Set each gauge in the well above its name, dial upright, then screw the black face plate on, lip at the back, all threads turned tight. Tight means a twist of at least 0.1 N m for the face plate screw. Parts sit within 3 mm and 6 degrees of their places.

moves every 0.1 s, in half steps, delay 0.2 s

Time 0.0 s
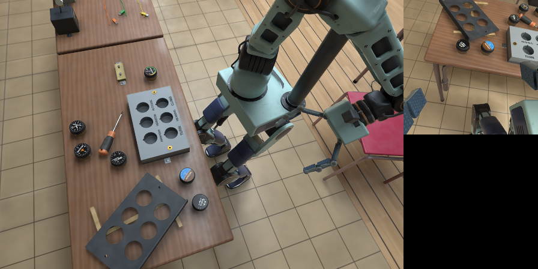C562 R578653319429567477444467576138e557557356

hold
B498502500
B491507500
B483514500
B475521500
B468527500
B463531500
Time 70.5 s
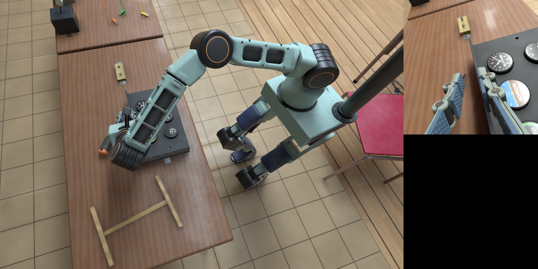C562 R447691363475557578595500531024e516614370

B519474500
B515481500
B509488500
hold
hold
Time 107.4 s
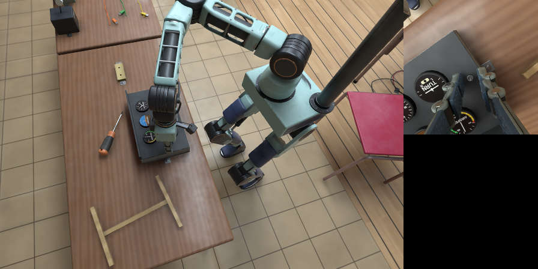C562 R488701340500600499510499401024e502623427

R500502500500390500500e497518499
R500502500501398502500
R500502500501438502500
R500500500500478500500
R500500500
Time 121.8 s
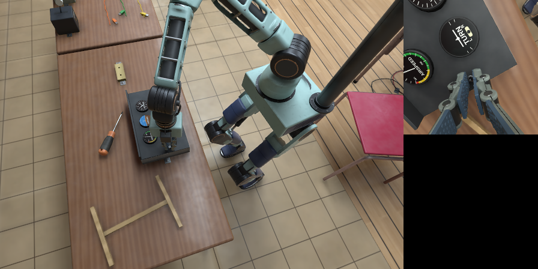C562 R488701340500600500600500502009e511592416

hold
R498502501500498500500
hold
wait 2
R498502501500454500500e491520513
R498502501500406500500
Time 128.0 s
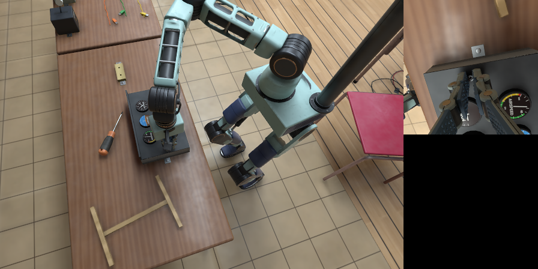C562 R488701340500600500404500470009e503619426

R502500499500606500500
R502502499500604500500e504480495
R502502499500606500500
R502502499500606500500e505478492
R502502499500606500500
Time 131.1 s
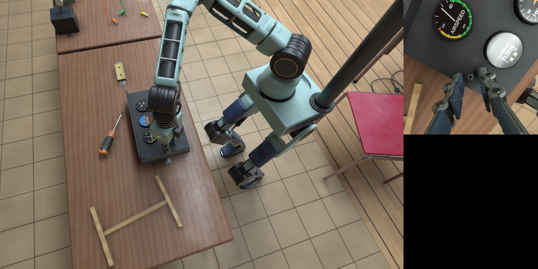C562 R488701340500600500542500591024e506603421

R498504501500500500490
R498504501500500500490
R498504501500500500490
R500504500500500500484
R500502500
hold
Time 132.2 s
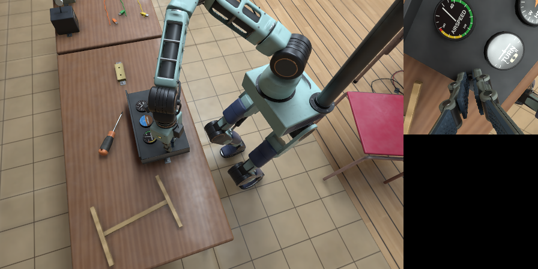C562 R488701340500600500542500591009e506603421

R497502499500588500500
R500502500500606500500e509472487
R500502500500600500500
R500502500500560500500
R500502500500522500500
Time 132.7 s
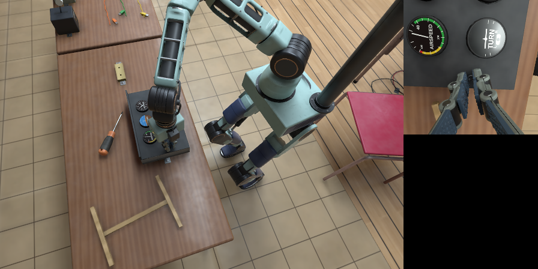C562 R488701340500600499586500551009e508599420

hold
hold
R500502500500502500515
hold
hold
hold
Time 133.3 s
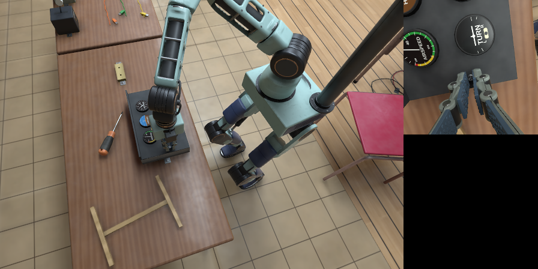C562 R488701340500600499594501535009e509597419

hold
hold
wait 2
R500502500502454499500e491522508
R500502500502406499500
R499502498500390500500e489534516
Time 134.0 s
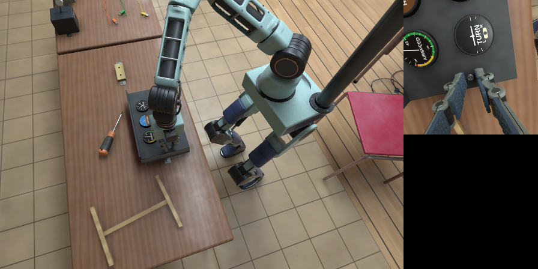C562 R488701340500600499594501534023e509597418

R502502499500390500500
R500502500500388500500e490534514
R498502501500390500500
R500502500500392500500e491530513
R499502498500392500500
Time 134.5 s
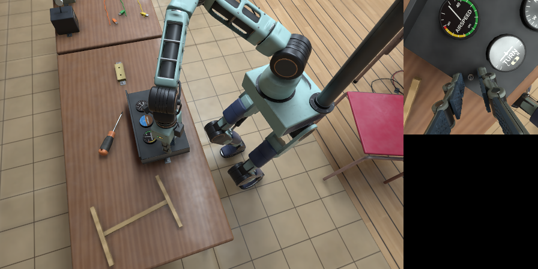C562 R488701339500600500525500597024e506605422

R498502501500392500500e493528507
R499500498500390500500
R500502500500392500500e493528504
R500502500500390500500
R498502501500390500500e495526508
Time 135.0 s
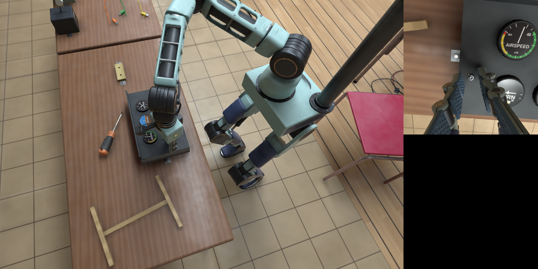C562 R488701340500600500430500571024e504612424

R500502500500392500500
R500502500500392500500e496522505
R500500500500390500500
R498502501500392500500e496520500
R498502501500390500500
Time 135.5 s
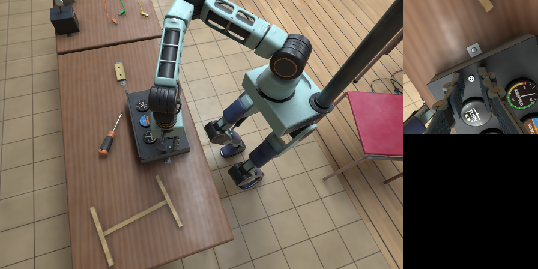C562 R488701339500600499403500476024e503619426

R498502501500392500500e497520502
R500502500500392500500
R500502500500390500500e498520504
R500502500500392500500
R500502500500392500500e497516499
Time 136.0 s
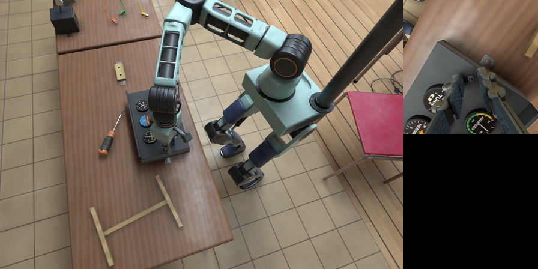C562 R488701340500600500472500404024e502623427

R499502498500390500500
R500504500500390500500e497520499
R500504500500398500500
R501504502500436500500
hold
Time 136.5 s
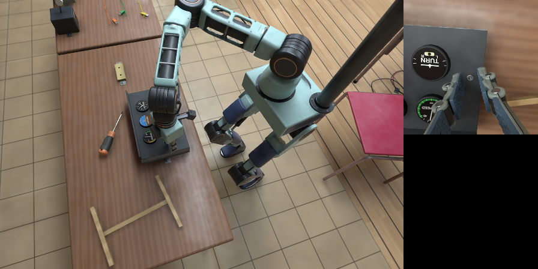C562 R488701339500600500568500427024e501628427

hold
hold
R500504500500500500490
R500504500500500500490
R500504500500502500490
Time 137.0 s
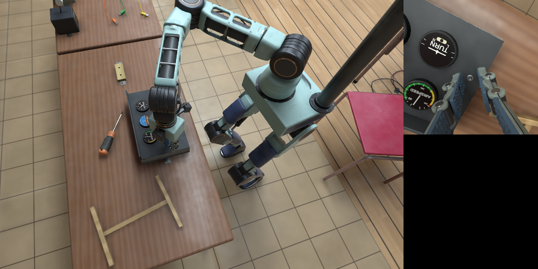C562 R488701340500600499586500449024e501629427

R500502500500502500486
hold
hold
hold
hold
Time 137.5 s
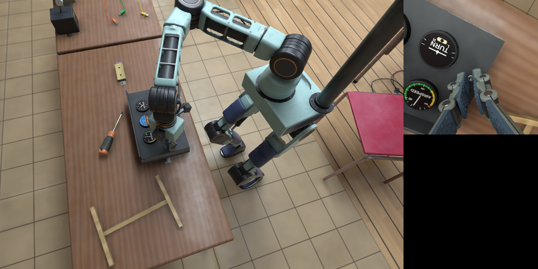C562 R488701340500600500586500449009e501629427

hold
hold
R502502499500544500500e500498500
R502502499500588500500
R502502499500602500500e500494496
R502502499499604498500
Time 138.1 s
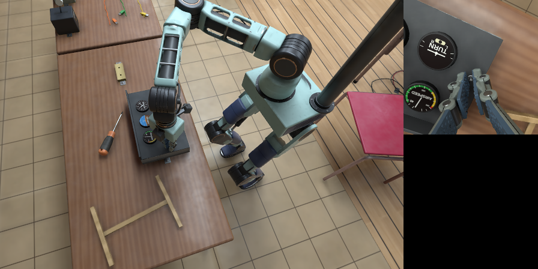C562 R488701340500600500579500438009e501628427

R499502498499606498500e501490497
R499502498500606500500
R500502500500604500500e503486501
R502502499498604501500
R499502498500604500500e502488499
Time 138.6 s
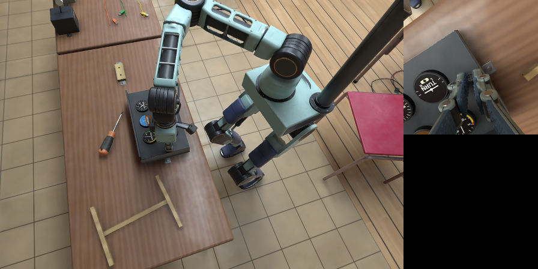C562 R488701340500600500493500400010e501624426

R499502498500606500500
R498502501500606500500e503486501
R498502501500604500500
R500502500500604500500e502486496
R500502500500606500500
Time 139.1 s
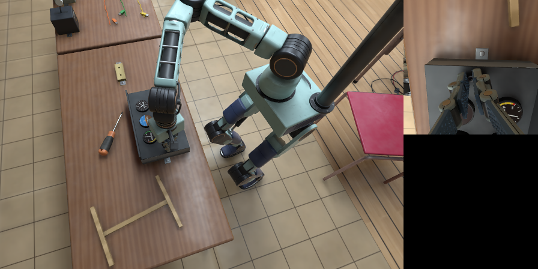C562 R488701340500600500413500451009e502621426

R500502500500606500500e503482498
R501502502500604500500
R501502502500604500500e504482495
R503502501500604500500
R502502499500606500500e505480492
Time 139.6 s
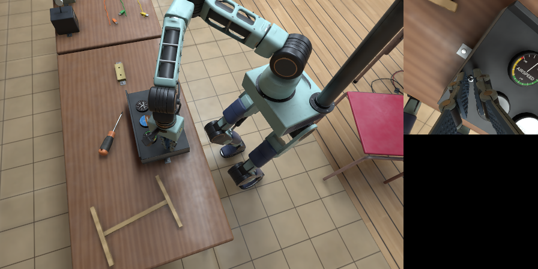C562 R488701340500600499411500545009e503615425

R502502499500604500500
R499502498500606500500e504478491
R499502498500606500500
R499502498500604500500e505476490
R500502500500604500500
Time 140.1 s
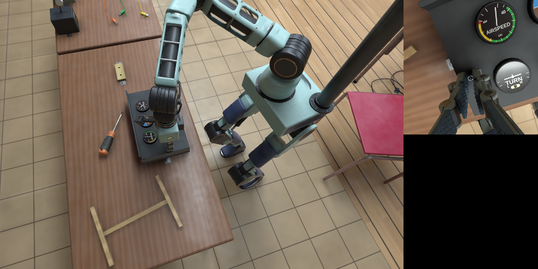C562 R488701340500600500488500599009e505609424

R502502499500604500500e508474490
R500502500500604500500
R500502500500606500500e509472487
R498502501500600500500
R500502500500560500500
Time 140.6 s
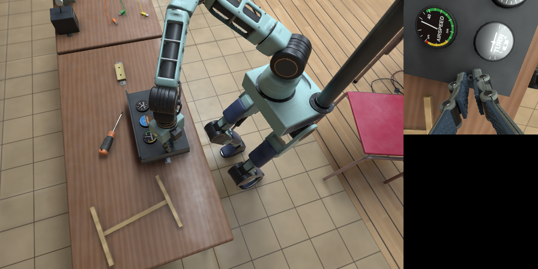C562 R488701339500600500575501566009e507602421

R500502500500522500500
hold
hold
R500502500500502500515
hold
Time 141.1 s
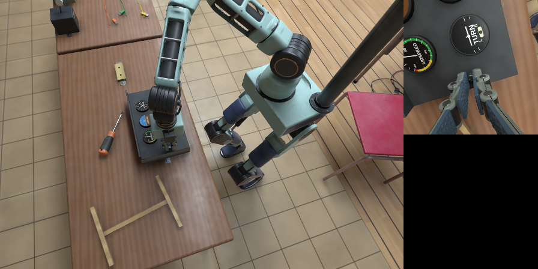C562 R488701340499600500597501525009e508597419

hold
hold
hold
hold
R499486503500496500500
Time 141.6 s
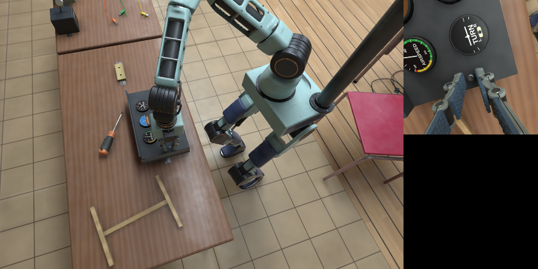C562 R488701340499600500597501523023e508597419

R496470509500492500500e510494515
R490468530500484500500
R482482551502478499500
R476492571500472500500
R473498581500466500500e527514570
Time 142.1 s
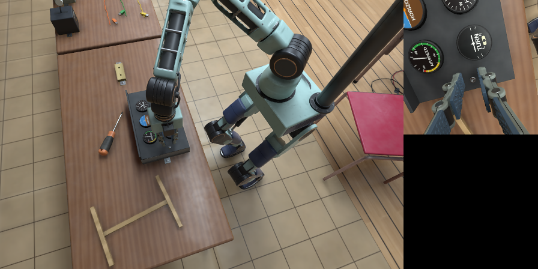C562 R487696344499600500595501532024e511596422

R470500592500464500500e528522572
R469500590500464500500e531520565
R469500590502464499500e533518560
R469500590502464499500e532518555
R468500593501464502500e536518553
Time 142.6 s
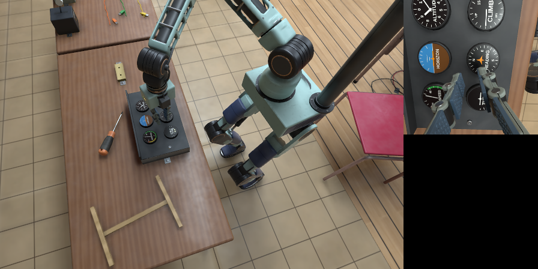C562 R479695368500600499580501560024e519599441

R469502590501464502500e535518549
R470504587502466499500e530520540
R474506580502468499500e526518533
R479510565501474502500e520520528
R483514548501480502500
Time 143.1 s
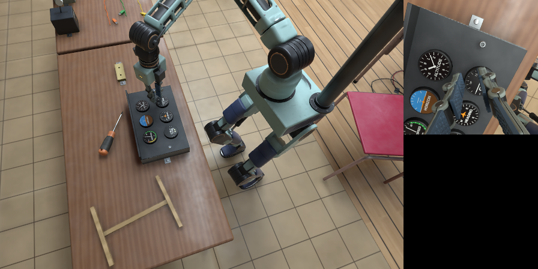C562 R470696392500600499556500583024e528605455

R489520531501484502500
R493520516501488502500
R498514508
R499506503502498499500
hold
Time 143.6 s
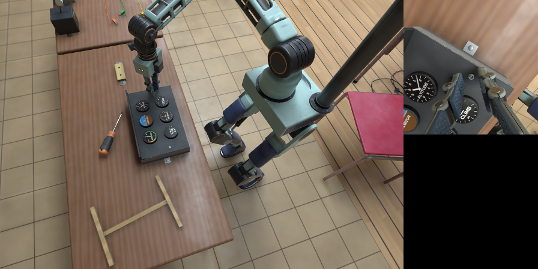C562 R467700402499600500542501591024e531610460

hold
R500500500500454500500
R500500500500408500500e501520509
R500500500500394500500
R500500500500392500500e499528510
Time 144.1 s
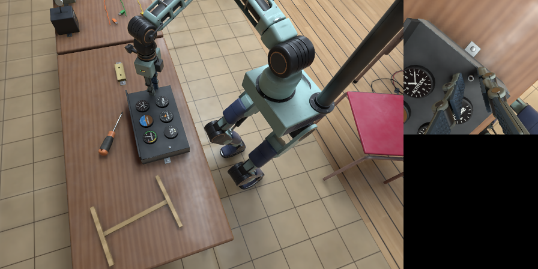C562 R467701403500600500518500598024e531611460

R500500500500392500500
R500502500500390500500e501524509
R500500500500392500500
R500500500500390500500e499522506
R500500500500392500500
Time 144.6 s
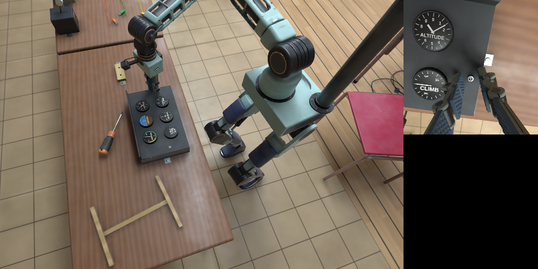C562 R467701402499600500425500566024e531617462

R500502500500392500500e498520504
R500500500500392500500
R500500500500392500500e496518500
R500500500500390500500
R500500500500392500500e499516503
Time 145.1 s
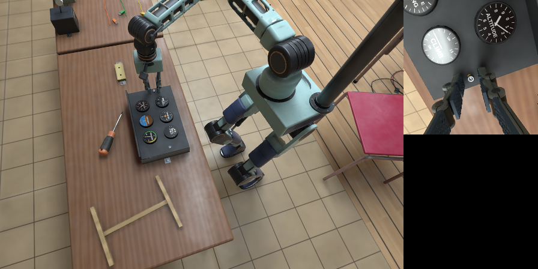C562 R467701403500600500405499469024e530622464

R500500500500392500500
R500502500500390500500e498514501
R500500500501390502500
R500500500501392502500e498514501
R500500500502392499500
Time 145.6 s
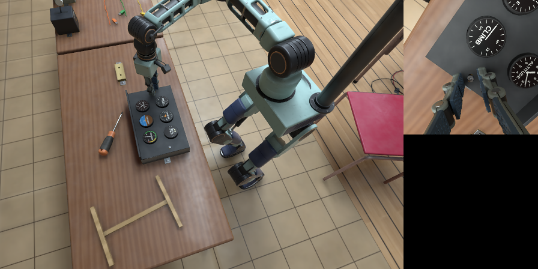C562 R467701403500600499478499402024e530627464

R500502500502400499500e497510499
R500500500500436500500
R500500500500478500500
hold
R500500500500500500500
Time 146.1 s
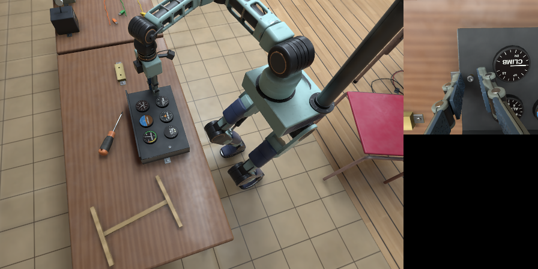C562 R467701403500600500555500416024e530629465

hold
R500500500500500500476
hold
hold
hold
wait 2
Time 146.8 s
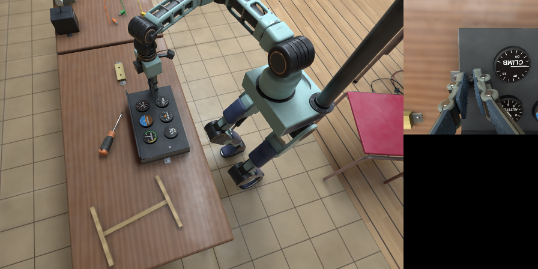C562 R467701403500600500555500416010e530629465

hold
hold
R500500500500546500500e500498500
R500500500500592500500
R500500500500610500500e498492497
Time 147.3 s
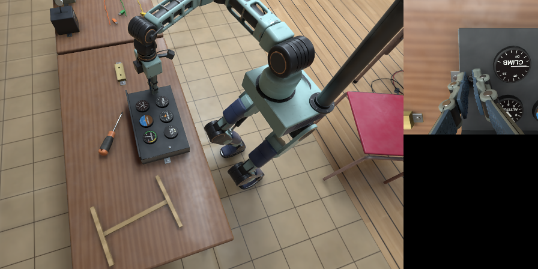C562 R467701403500600500555500416009e530629465

R500500500500610500500
R500500500500608500500e502486499
R500500500500608500500
R500500500500610500500e502488499
R500500500500612500500
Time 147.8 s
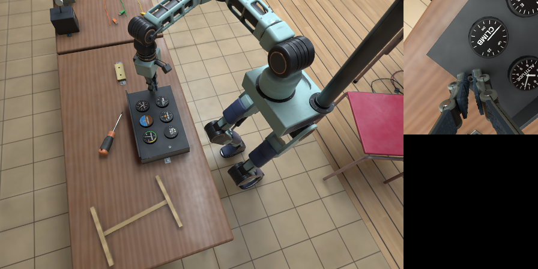C562 R467701403500600500463500407009e530626464

R500500500500612500500e502488499
R500500500500610500500
R500500500500610500500e501486497
R500500500500608500500
R500500500500608500500e503482498
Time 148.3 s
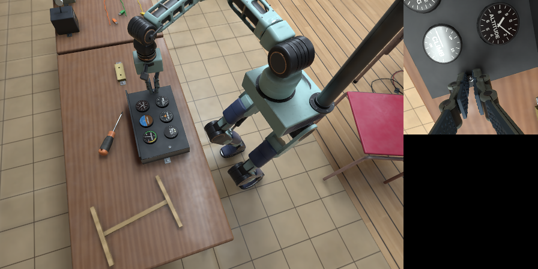C562 R467701403500600500401500485009e530622463

R500498500500608500500e503484498
R500498500500608500500
R500498500501608502500e501480494
R500498500500610500500
R500498500500608500500e500478493
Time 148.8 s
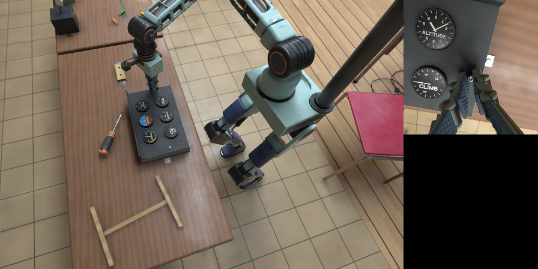C562 R467701403500600499437500577009e531617462

R500498500500608500500
R500498500500608500500e498478489
R500498500500610500500
R500498500500610500500e500474488
R500498500500608500500
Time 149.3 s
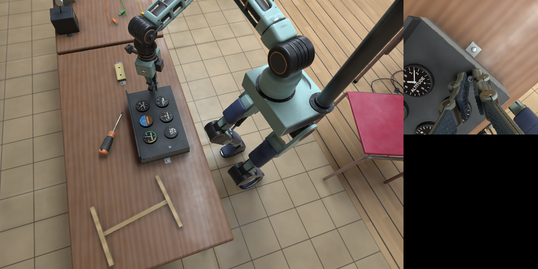C562 R467701403500600500534500594009e531612461

R500498500500608500500e499474487
R500498500500608500500
R500498500500610500500e499472484
R500498500500612500500
R500498500500602500500e501474483
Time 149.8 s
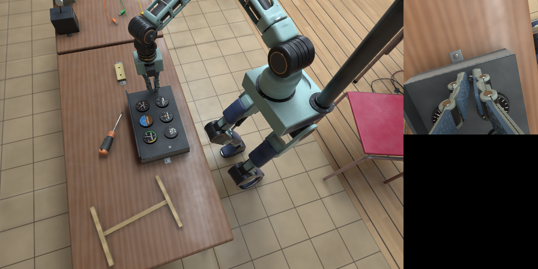C562 R467701403499600500598501519009e531604457

R499498498500564500500
hold
hold
R500498500500500500500
hold
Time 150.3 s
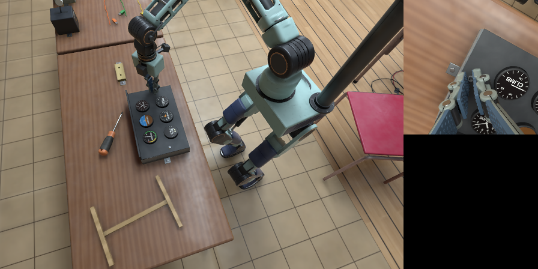C562 R467701403500600500587500451009e531599454

R500498500500500500515
hold
hold
hold
hold
